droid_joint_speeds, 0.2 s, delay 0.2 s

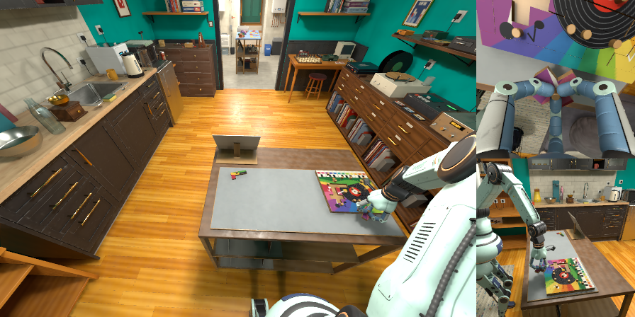R joints 42 44 95 6 37 59, 392 -362 874, 0 1 -100, -26 -96 -1, 7, tips 0 -11 131, 9 6 132, -11 6 131. Torso joints 309. Base. Camera 50 212 1563, 70 2 -72, 3 -100 0

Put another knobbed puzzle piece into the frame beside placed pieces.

[-0.15, 0.01, -0.10, -0.05, 0.08, -1.30, 1.00, 0.000, 0.000, 0.000, 0.000, 0.000, 0.000, 0.000, 0.000, 0.000, 0.000, 0.000, 0.000, 0.00]
